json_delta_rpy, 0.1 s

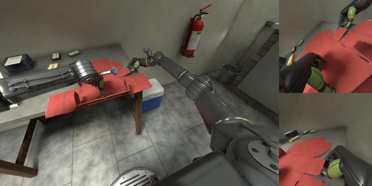R 693 -192 15, 1 78 -63, 100 5 8, 4, tips 14 33 124, 16 61 125, 6 43 75, -10 40 66, -22 39 60. L 567 -2 16, 2 0 -100, -99 14 -2, 62, tips 15 6 124, 15 -99 125, 6 -44 75, -9 -40 66, -21 -39 59. Base. Camera 96 -32 425, 65 -26 -72, -38 -93 0

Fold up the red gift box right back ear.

{"right": {"position": {"x": -0.8, "y": 2.4, "z": 4.4}, "grip": 0.08, "thumb": {"thumb_x": 0.7, "thumb_y": -1.0, "thumb_z": 0.0}, "index": {"index_x": 0.5, "index_y": 1.0, "index_z": -0.1}}, "left": {"position": {"x": 0.1, "y": 0.4, "z": -0.8}, "rotation": {"roll": 0.1, "pitch": 0.2, "yaw": -0.1}, "grip": 0.61}}
